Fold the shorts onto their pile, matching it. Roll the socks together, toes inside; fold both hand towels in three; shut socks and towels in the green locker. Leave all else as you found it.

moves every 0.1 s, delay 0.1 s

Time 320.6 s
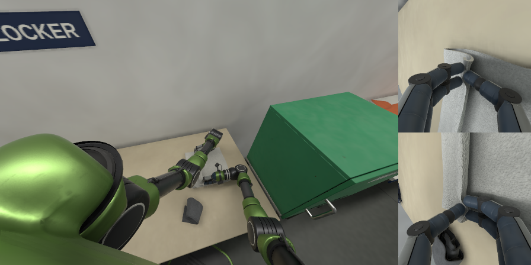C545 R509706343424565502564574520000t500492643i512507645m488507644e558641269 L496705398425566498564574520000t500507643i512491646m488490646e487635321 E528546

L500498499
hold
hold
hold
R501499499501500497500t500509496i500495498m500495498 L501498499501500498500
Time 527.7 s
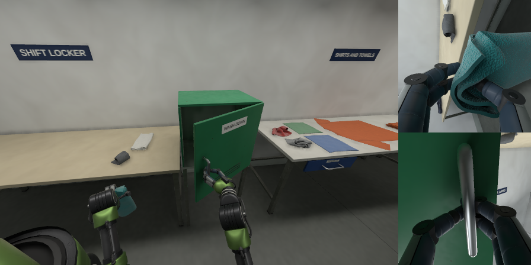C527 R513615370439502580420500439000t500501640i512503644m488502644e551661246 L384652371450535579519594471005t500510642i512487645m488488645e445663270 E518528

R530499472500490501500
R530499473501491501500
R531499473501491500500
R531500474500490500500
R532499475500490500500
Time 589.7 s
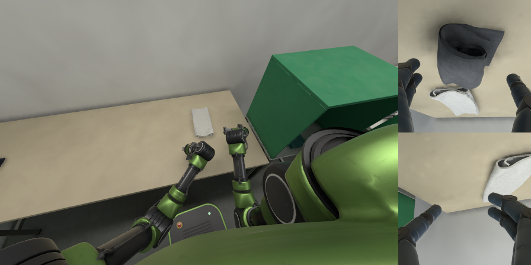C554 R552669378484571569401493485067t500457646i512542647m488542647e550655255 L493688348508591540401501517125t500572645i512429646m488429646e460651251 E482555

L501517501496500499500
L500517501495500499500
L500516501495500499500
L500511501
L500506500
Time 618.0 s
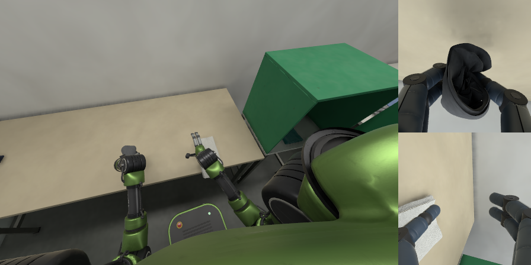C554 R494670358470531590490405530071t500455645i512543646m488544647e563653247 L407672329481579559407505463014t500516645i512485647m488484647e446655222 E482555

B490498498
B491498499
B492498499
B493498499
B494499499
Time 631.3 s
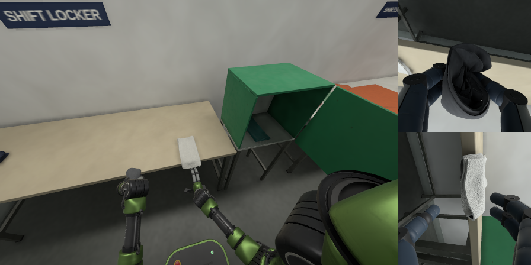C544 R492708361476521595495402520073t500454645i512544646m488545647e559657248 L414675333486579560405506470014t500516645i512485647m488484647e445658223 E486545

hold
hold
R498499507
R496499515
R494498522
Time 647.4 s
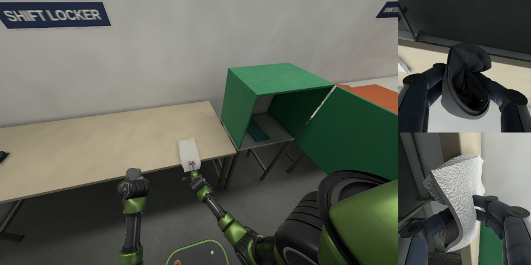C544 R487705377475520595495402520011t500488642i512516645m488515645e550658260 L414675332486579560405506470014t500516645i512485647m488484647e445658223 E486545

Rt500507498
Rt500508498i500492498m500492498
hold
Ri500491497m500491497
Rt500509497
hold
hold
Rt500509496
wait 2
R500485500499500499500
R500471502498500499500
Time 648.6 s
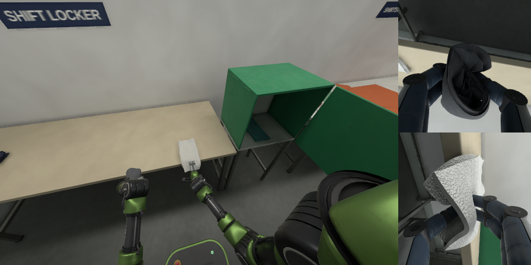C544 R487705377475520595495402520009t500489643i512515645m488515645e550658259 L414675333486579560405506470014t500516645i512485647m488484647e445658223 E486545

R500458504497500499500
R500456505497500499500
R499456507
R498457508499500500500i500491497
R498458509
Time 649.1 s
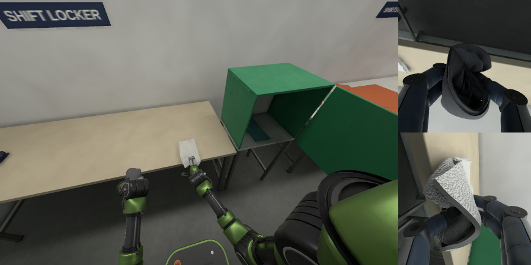C544 R487689379476524594493403524009t500489643i512515645m488515645e549658261 L414675333486579560405506470014t500516645i512485647m488484647e445658223 E486545

R498459510
R498460510
R499460510
R499460510
R499460510
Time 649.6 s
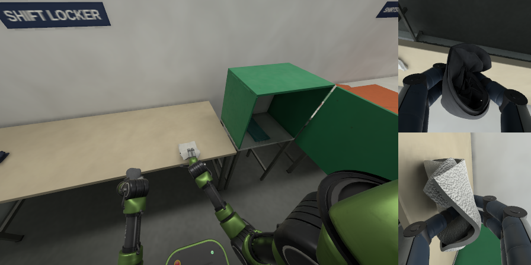C544 R486672383475525594494403524009t500489643i512515645m488515645e546658265 L414675332486579560405506470014t500516645i512485647m488484647e445658223 E486545

R499461510
R500461509
R502462508501500500500
R505462506502500500500
R507463505503500501500
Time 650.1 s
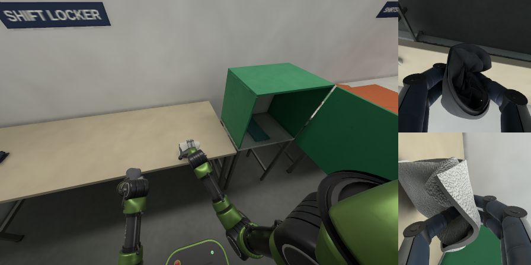C544 R486657387475524594494403523009t500489643i512515645m488515645e542656272 L414675332486579560405506470014t500516645i512485647m488484647e445658223 E486545

R509463504503500501500
R510464503503500501500
R510464503503500501500
R512467502503501501500
R516471501503501501500
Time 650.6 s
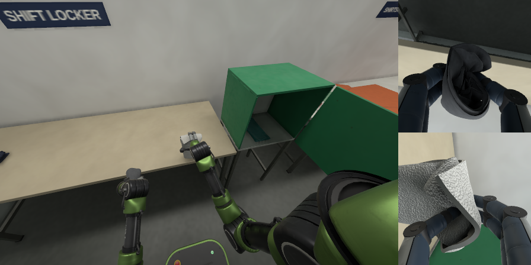C544 R489642389475520595495402520009t500489643i512515645m488515645e541656276 L414675332486579560405506470014t500516645i512485647m488484647e445658223 E486545

R522477499503500501500m500490497
R528484497503500500500
R534492494
R538497492502501500500i500490497
R540500491
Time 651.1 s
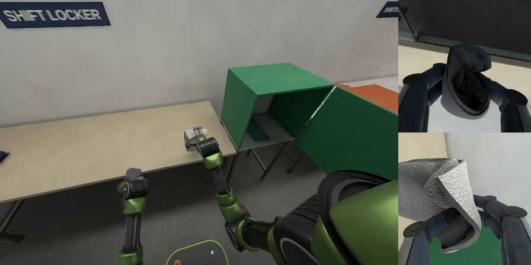C544 R500634389475517595495401516008t500489643i512515646m488514646e544656273 L414675332486579560405506470014t500516645i512485647m488484647e445658223 E486545

R540500491502501501500
R541500491
R541500491502501501500
R541500491
R541500491502501500500t500509496
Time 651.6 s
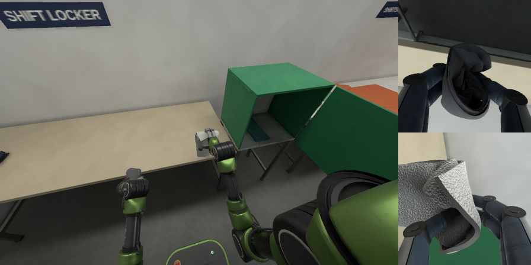C544 R516634386476515596497401514008t500489643i512514646m488514646e549658265 L414675332486579560405506470014t500516645i512485647m488484647e445658223 E486545

R541500491502501500500
R541500490
R541500489
R541500489502501500500
R541501488
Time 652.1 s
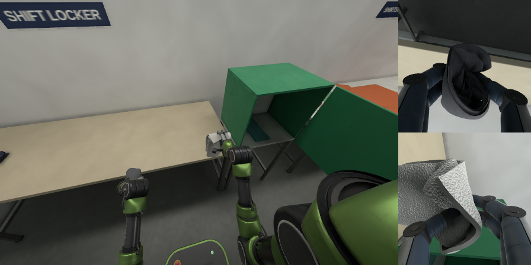C544 R533635382476513596497401512008t500489643i512514646m488514646e551658258 L414675332486579560405506470014t500516645i512485647m488484647e445658223 E486545

R541501488
R542501487501501501500
R542501487
R542500487502501501500
R542500487
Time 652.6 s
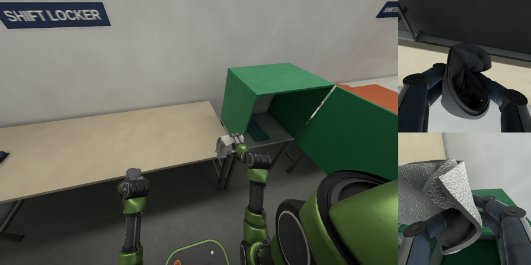C544 R551635378477511597498401511008t500489643i512514646m488514646e551658254 L414675333486579560405506470014t500516645i512485647m488484647e445658223 E486545

R542500488
R540500488501501500500
R528500491
R515500495
hold
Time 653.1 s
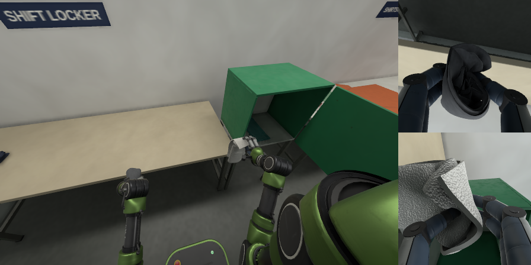C544 R566636373477509597498400509008t500489643i512514646m488515646e550658253 L414675333486579560405506470014t500516645i512485647m488484647e445658223 E486545

hold
hold
hold
hold
hold
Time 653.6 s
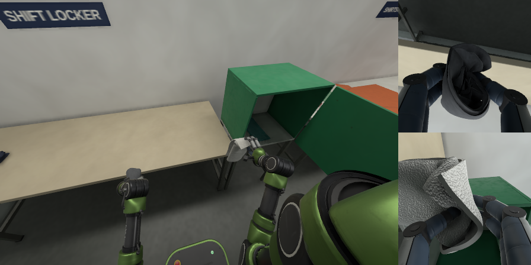C544 R567636373478509597498400509008t500489643i512514646m488515646e550658253 L414675333486579560405506470014t500516645i512485647m488484647e445658223 E486545

hold
hold
hold
hold
B501498500
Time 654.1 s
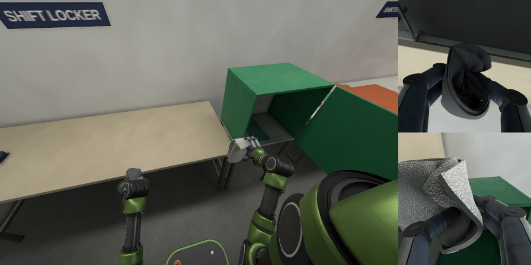C544 R567636373478509597498400509008t500489643i512514646m488515646e550658253 L414675333486579560405506470014t500516645i512485647m488484647e445658223 E486545

B501496500
B501495500
B501494500
B502492499
B502491499
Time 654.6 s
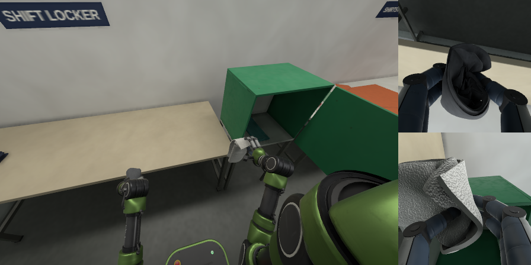C544 R567636373478509597498400509008t500489643i512514646m488515646e551658253 L414675333486579560405506470014t500516645i512485647m488484647e446658224 E486545

B503491500
B503490500
B503489499
B502489499
B502490500
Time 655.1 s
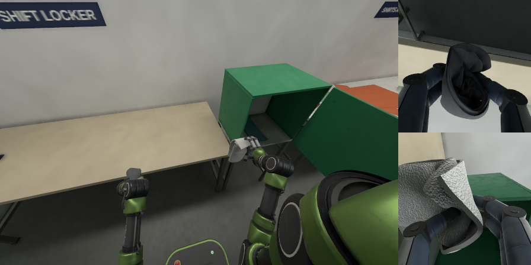C544 R567636373478509597498400509008t500489643i512514646m488515646e551658253 L414675333486579560405506470014t500516645i512485647m488484647e446658223 E486545

B502490500
B503491499
B503491499
B502492500
B501493500
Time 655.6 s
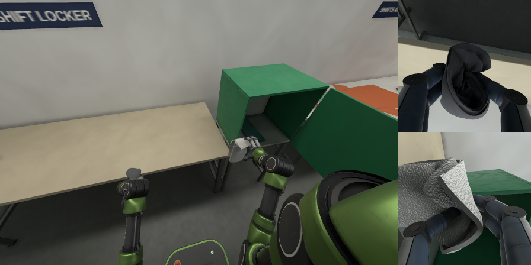C544 R567636373478509597498400509008t500489643i512514646m488515646e550658253 L414675333486579560405506470014t500516645i512485647m488484647e445658223 E486545

B501495500
B501496500
hold
hold
B501499500
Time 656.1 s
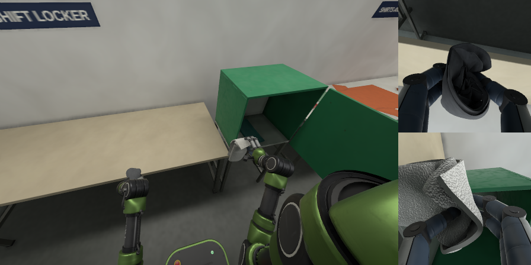C544 R567636373478509597498400509008t500489643i512514646m488515646e550658253 L414675332486579560405506470014t500516645i512485647m488484647e445658223 E486545

B501497500
B501496499
B501495499
B502493500
B502491500
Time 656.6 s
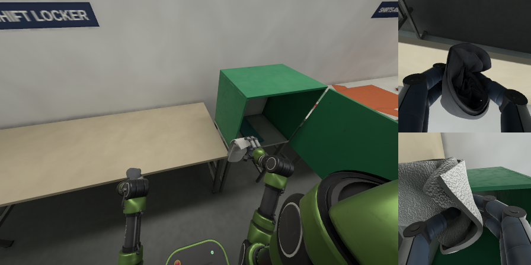C544 R567636373478509597498400509008t500489643i512514646m488515646e550658254 L414675333486579560405506470014t500516645i512485647m488484647e445658223 E486545

B502491500
B502490499
B503490499
B503489499
B503490500
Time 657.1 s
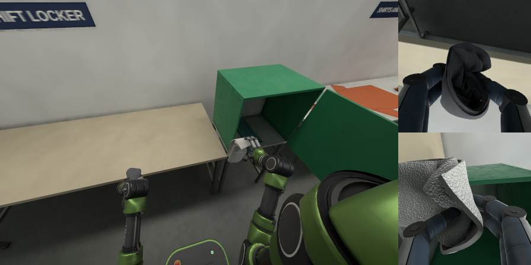C544 R567636373478509597498400509008t500489643i512514646m488515646e550658254 L414675333486579560405506470014t500516645i512485647m488484647e445658224 E486545

B502490500
B502491500
B502491499
B502492499
B502493500
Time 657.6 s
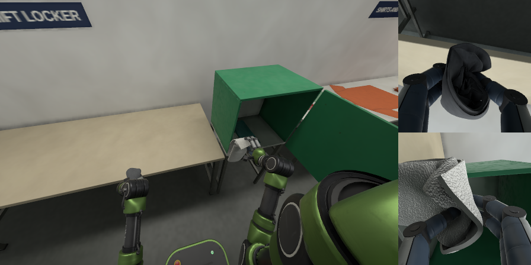C544 R567636373478509597498400509008t500489643i512514646m488515646e550658253 L414675333486579560405506470014t500516645i512485647m488484647e445658223 E486545

B502494500
B501496500
B501498500
hold
B500499500
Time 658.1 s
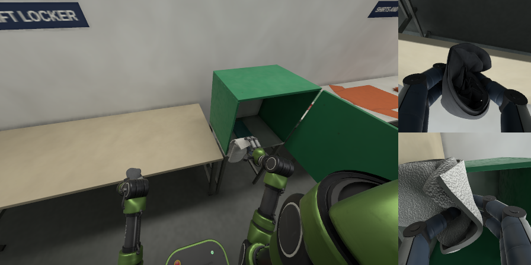C544 R567636373478509597498400509008t500489643i512514646m488515646e550658253 L414675332486579560405506470014t500516645i512485647m488484647e445658223 E486545

B500497500
B501496500
B502494499
B502493499
B502492500
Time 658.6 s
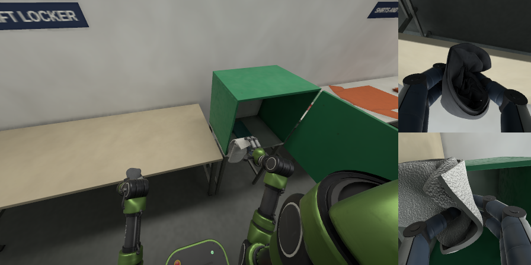C544 R567636373478509597498400509008t500489643i512514646m488515646e551658254 L414675333486579560405506470014t500516645i512485647m488484647e446658224 E486545

B502491500
B502490499
B502490499
B503490500
B503489500
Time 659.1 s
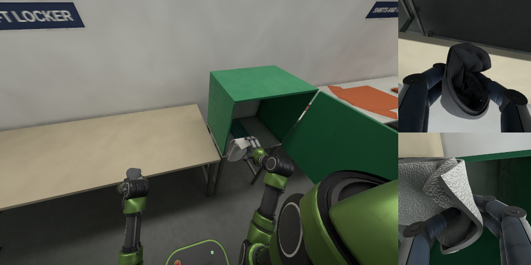C544 R567636373478509597498400509008t500489643i512514646m488515646e550658254 L414675333486579560405506470014t500516645i512485647m488484647e445658224 E486545

Rt500509497 B503489499
B502490499
B502491500
B502492500
B502493500
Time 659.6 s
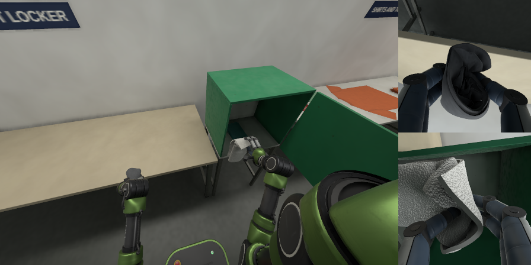C544 R567636373478509597498400509008t500489643i512515646m488515646e550658253 L414675332486579560405506470014t500516645i512485647m488484647e445658223 E486545

B501495499
B501496500
hold
hold
B500499499
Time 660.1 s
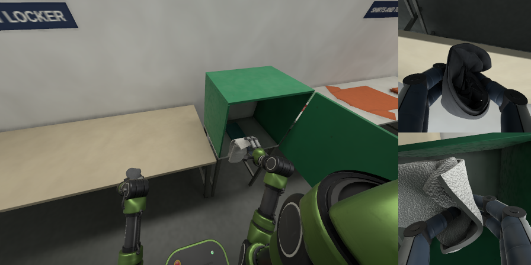C544 R567636373478509597498400509008t500489643i512515646m488515646e550658253 L414675332486579560405506470014t500516645i512485647m488484647e445658223 E486545

B501497500
B501496500
B501495500
B502493499
B502492500
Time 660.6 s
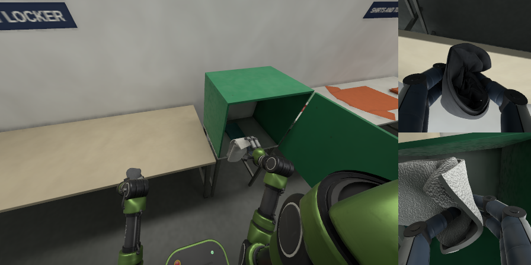C544 R567636373478509597498400509008t500489643i512515646m488515646e550658253 L414675333486579560405506470014t500516645i512485647m488484647e446658223 E486545

B502491500
Rm500489496 B502490499
B503489499
B503490499
B503490500
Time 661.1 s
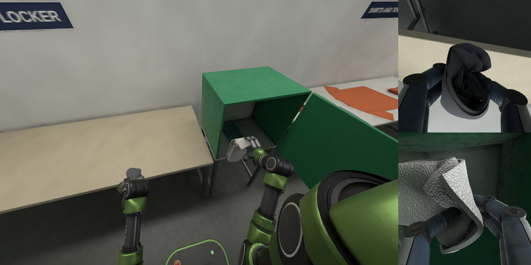C544 R567636373478509597498400509008t500489643i512515646m488514646e550658254 L414675333486579560405506470014t500516645i512485647m488484647e445658224 E486545

Rt500510496 B503490500
B502490500
B502491499
B502492499
B502493500
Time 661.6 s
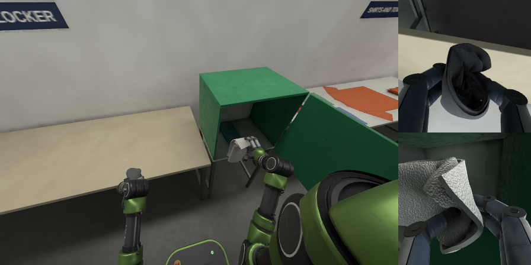C544 R567636373478509597498400509008t500489643i512515646m488514646e550658253 L414675333486579560405506470014t500516645i512485647m488484647e445658223 E486545

B501494500
B501495500
hold
hold
B500499500
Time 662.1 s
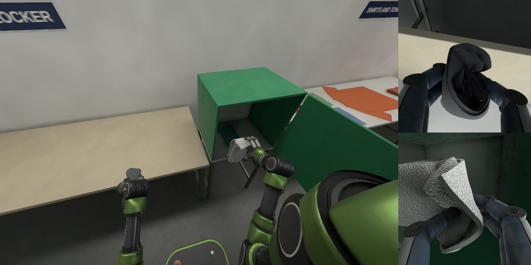C544 R567636373478509597498400509008t500489643i512515646m488514646e550658253 L414675332486579560405506470014t500516645i512485647m488484647e445658223 E486545

B501498500
B501496500
B501495499
B502493499
B502492500
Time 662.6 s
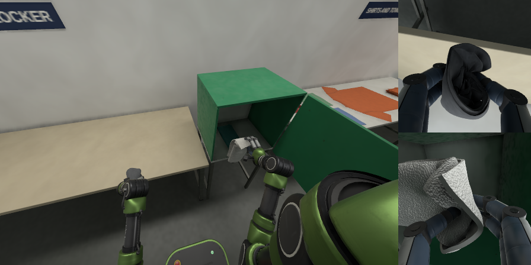C544 R567636373478509597498400509008t500489643i512515646m488514646e551658253 L414675333486579560405506470014t500516645i512485647m488484647e446658223 E486545

B502491500
B502490500
B503490499
B503489499
B503490499
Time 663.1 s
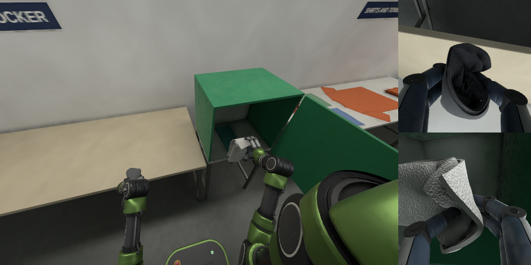C544 R567636373478509597498400509008t500489643i512515646m488514646e550658254 L414675333486579560405506470014t500516645i512485647m488484647e445658224 E486545

B502490500
B502490500
B502490500
B502492499
B502494499
